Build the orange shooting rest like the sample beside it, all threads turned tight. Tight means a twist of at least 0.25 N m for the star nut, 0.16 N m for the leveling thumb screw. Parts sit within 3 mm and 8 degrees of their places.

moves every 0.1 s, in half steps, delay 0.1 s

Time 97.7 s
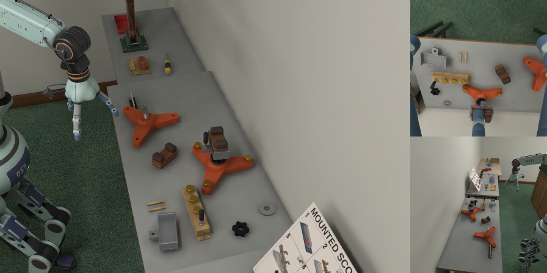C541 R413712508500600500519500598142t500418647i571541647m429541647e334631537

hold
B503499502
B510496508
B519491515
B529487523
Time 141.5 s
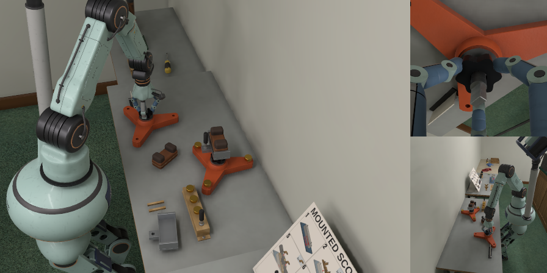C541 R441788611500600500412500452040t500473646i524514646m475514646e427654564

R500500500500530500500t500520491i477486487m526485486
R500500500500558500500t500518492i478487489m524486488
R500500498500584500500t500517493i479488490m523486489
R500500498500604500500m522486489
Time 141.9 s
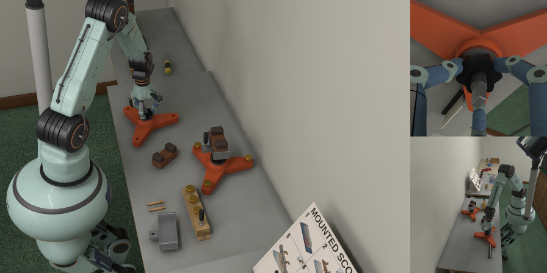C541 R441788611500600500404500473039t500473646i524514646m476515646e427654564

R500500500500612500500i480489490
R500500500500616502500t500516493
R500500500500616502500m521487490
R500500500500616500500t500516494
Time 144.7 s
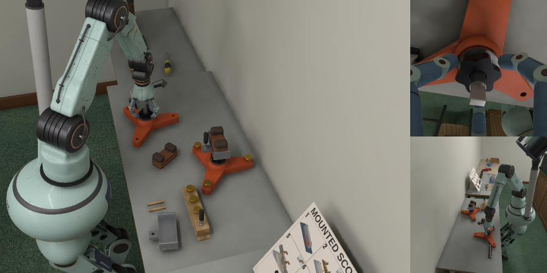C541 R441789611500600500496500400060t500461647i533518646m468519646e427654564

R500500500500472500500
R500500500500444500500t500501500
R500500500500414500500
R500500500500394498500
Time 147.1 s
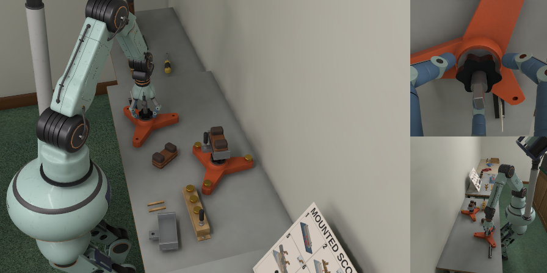C541 R441789611499600500404499529063t500460646i534520646m466520646e427654564

R500500500500404500500t500512500i490494500m510494500
R500500500500424500500t500512500i490494500m510494500
R500500500500458500500t500501500i500499500m500499500
Rt500506497i491495496m509494496
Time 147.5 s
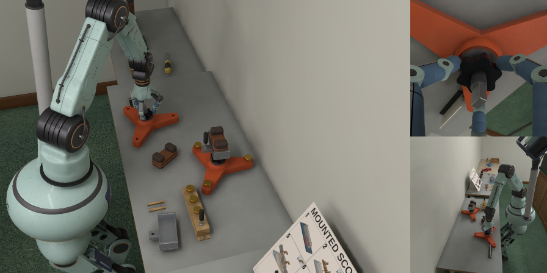C541 R441789611500600500409500459047t500469647i527516647m472517647e427654564

Rt500515493i481489490m520488490
Rt500526489i470483483m531482483
Ri472484485m528484485
hold
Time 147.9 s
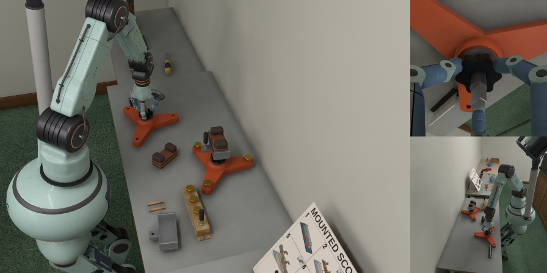C541 R441789611500600500411500453039t500472645i524514645m476514645e427655564

hold
hold
R500498498
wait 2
R500496498500528500500
R500498498500560500500
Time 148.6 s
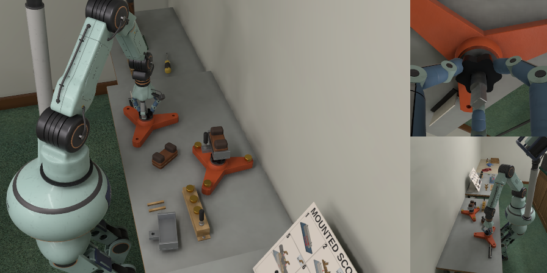C541 R441789611500600500411500454039t500473645i523514645m476514645e427654564

R500498498500588500500
R500498500500606500500
R500498500500614500500i474482485m529484485
R500498500500614500500
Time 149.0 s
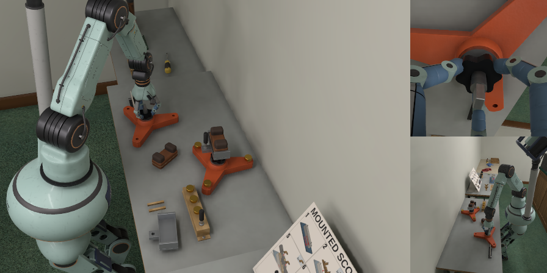C541 R441789611500600500401500512039t500473645i523514645m476514645e427654564

R500498498500614502500
R500498498500614502500
R500498498500614500500
R500498498500614500500i472483483m527483484
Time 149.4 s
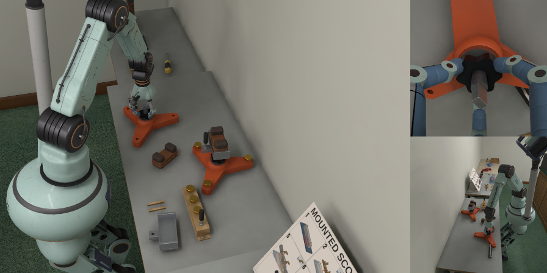C541 R441789611500600500444500583039t500473645i524514645m477515645e427654564

R500498498500616500500
R500498498500616502500
R500498500500616502500
R500498500500616500500
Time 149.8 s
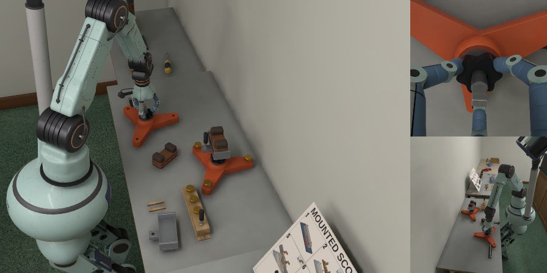C541 R441789611500600500525500597039t500473645i524514645m477515645e427654564

R500498498500614500500
R500498498500614502500i471484483m526482484
R502498500500616502500
R502498498500616500500
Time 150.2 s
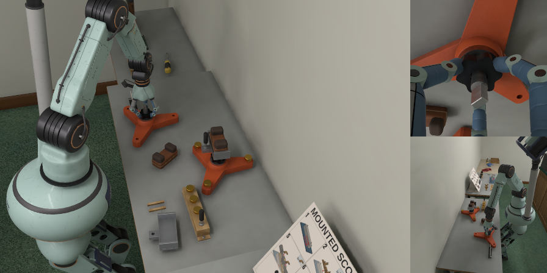C541 R441789611500600500590500544039t500473645i525513645m477515645e427655564

R500498498500616500500
R500498498500616500500
R500498498500616500500
R500498498500616500500i471485484m526483485
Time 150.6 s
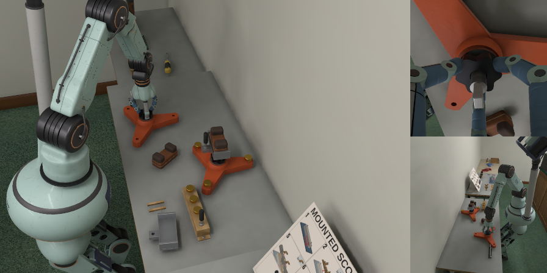C541 R441789611500600500592500461039t500472646i524513645m477514645e427655564

R502498498500614500500
R502498498500612500500t500517493i478489489m520487490
R500498498500598500500t500506498i493496497m508496497
R500498498500576500500t500499500i502500500m500501500
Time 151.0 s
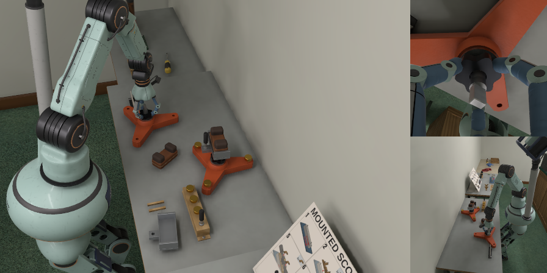C541 R441789611500600500531500405039t500472646i524513645m476513646e427655564

R500498500500542500500t500497500i503501500m498502500
Rt500496500i504502500m497503500
R502498500500502500500t500491500i509506500m491506500
Rt500490500
